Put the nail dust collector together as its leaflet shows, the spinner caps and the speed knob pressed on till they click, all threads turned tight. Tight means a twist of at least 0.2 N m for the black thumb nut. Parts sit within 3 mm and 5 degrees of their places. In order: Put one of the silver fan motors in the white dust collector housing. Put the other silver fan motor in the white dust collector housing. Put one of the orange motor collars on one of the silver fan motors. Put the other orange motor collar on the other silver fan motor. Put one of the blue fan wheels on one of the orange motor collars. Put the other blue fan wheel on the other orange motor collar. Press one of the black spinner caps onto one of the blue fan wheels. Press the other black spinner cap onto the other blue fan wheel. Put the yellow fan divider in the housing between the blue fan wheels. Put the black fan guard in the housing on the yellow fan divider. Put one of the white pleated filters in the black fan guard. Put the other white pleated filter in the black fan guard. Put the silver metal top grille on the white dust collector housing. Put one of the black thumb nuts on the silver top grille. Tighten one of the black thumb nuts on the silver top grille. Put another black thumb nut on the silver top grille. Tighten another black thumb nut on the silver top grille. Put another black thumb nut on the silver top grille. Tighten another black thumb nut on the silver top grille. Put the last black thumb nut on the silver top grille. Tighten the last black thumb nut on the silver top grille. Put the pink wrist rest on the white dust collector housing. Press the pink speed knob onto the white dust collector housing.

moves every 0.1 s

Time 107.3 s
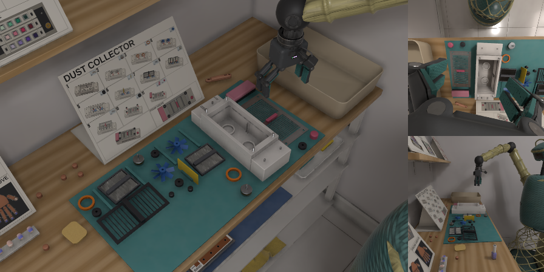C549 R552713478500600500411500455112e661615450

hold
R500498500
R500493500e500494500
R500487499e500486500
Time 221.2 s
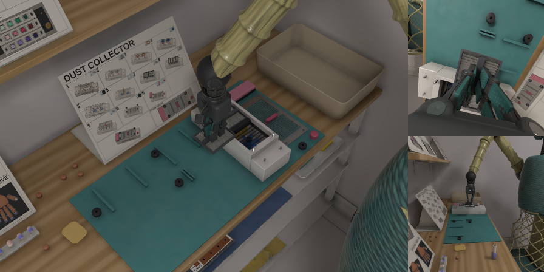C549 R507746466503600504432499573012e575590458

R553489519
R549491518501501499500
R544495516501501499500
R534504512e514495504
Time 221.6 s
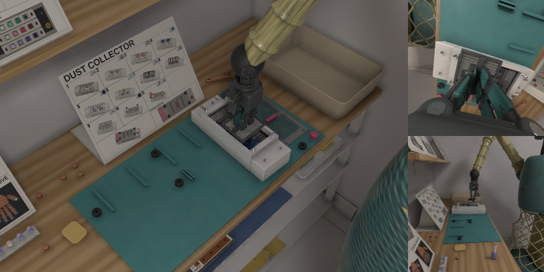C549 R530743474504600506434498575012e589583459

R523512508e502503505
R511519505500501499500e490508503
R503521501e483511502
R499515499e486508501
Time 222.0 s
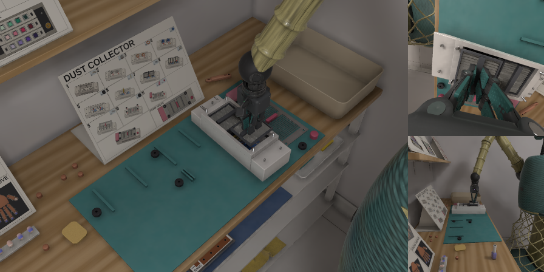C549 R534751476505600506434499575012e586585461

R499506500e494503500
Re498501500
hold
hold
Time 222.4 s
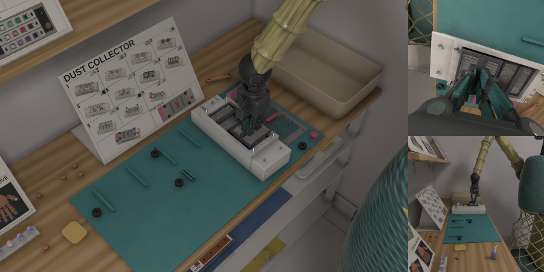C549 R534752476504600506434499575012e585586461

hold
R500503499
R500506499
R499506498
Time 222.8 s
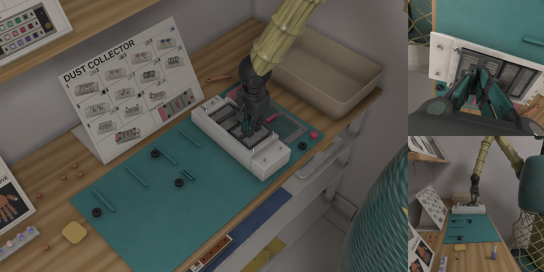C549 R534753476505600506434499575012e583587461

R499504498
R500503499499500501500
R501505500498500502500
R501507501497500503500
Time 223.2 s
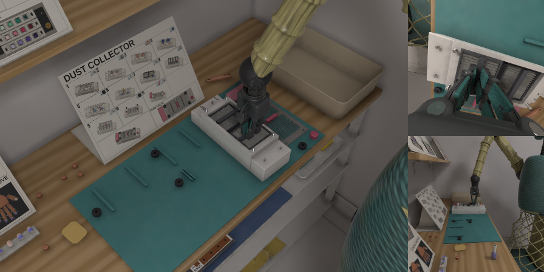C549 R534756476503600504434499575012e583588463

R501507501496500502500e511509521
R501506501497500501500e511508520
R501505501498500501500e506506513
R500504500e501504506
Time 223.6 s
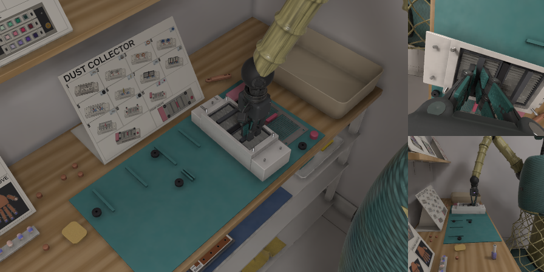C549 R534758476501600500434501575012e586591470

R499504499e498503502
Re498502500
hold
hold
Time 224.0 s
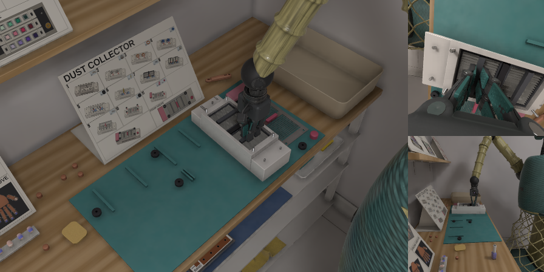C549 R534759476500600500434501575012e586592471

R501501500500500500518
R501500500
R500498500
R500495500
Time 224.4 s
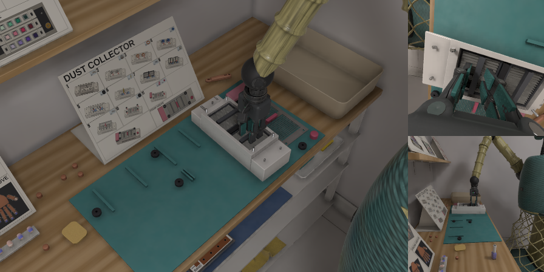C549 R534758476500600500434501575030e587592471

R501487500
R502480502
R506481510
R512488519
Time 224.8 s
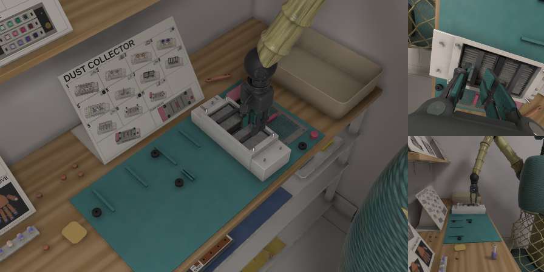C549 R536751479500600500434500575030e593588471

R519498530
R524505537e526507525
R527510540e527512528
R527513542
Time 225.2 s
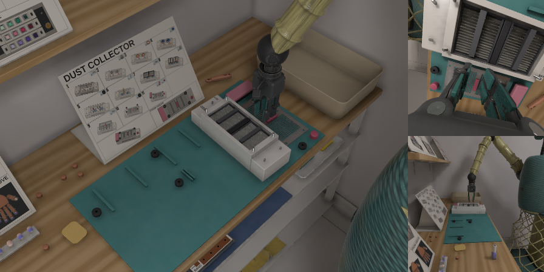C549 R547754495500600499434501575030e604591480

R525515539
R522518533
R515522522e502516517
R507524512
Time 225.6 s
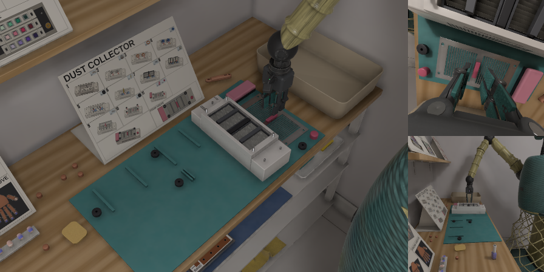C549 R555762508500600499434501575030e610598490

R502524504
R500521500501499500500
R500512499
hold
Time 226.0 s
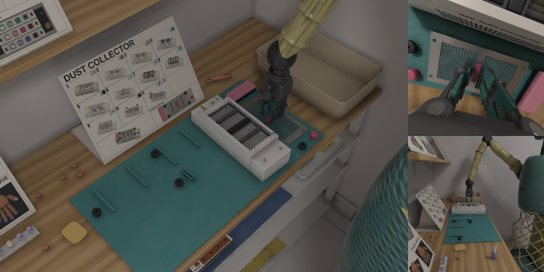C549 R555770508500600500434501575030e604603492

R500500500
hold
hold
hold
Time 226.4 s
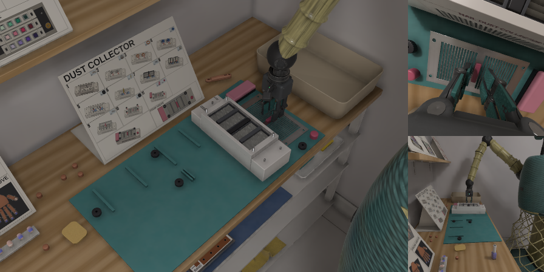C549 R555770508500600500434500575030e604603492

R499506499
R498511498500501500500
R498512499
R499509499
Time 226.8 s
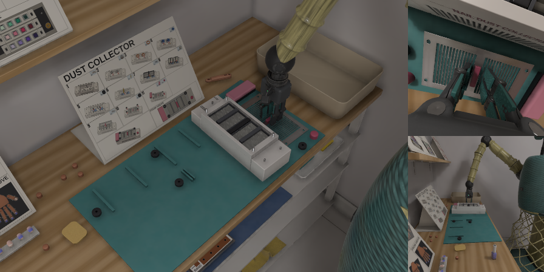C549 R554774508501600500434501575030e600605492

R501505499
hold
hold
hold
R500499500500500500471
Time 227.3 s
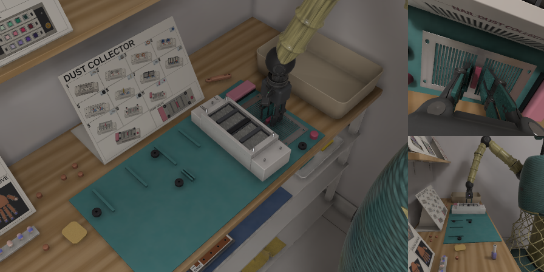C549 R555775508500600500434500575030e599606493

hold
hold
hold
hold
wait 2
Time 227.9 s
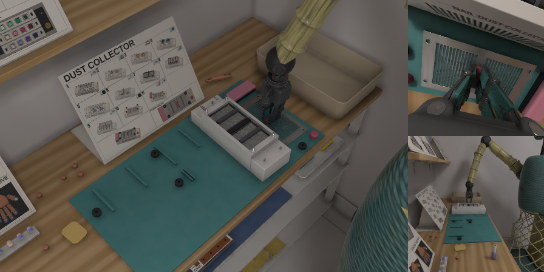C549 R555775508500600500434501575012e600606493

hold
R500490499e510495500
R500479499
R500467500
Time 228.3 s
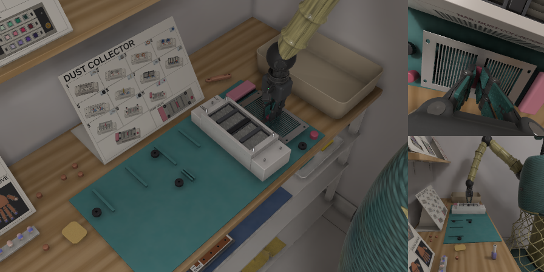C549 R555769508500600500434500575012e603603492

R499460499
R498462498e528480492
R497468497e522484493
R489474492e509487490
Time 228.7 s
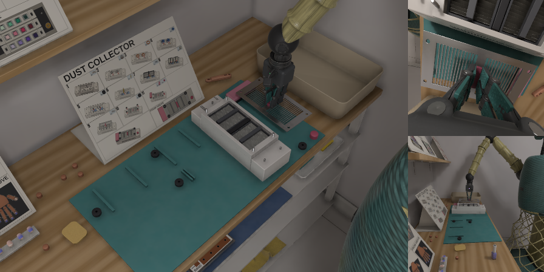C549 R554754507500600500434500575012e614594488

R480478484
R470482476
R464485472e478493484
R461488470e475496485
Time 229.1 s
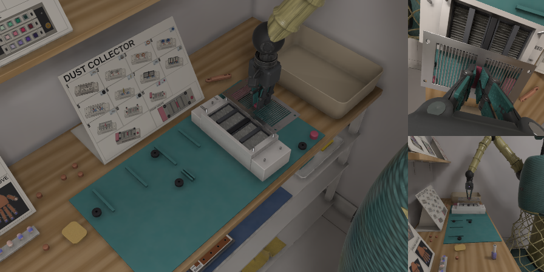C549 R540746496501600500434500575012e608590481

R462491471e475498486
R467497475
R473502480
R483509487
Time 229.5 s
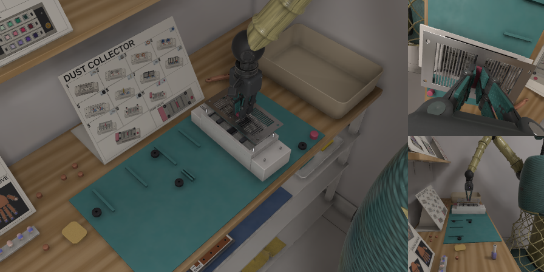C549 R527746486501600500434501575012e597589475

R492513494
R498511498
R499504500
R500500500
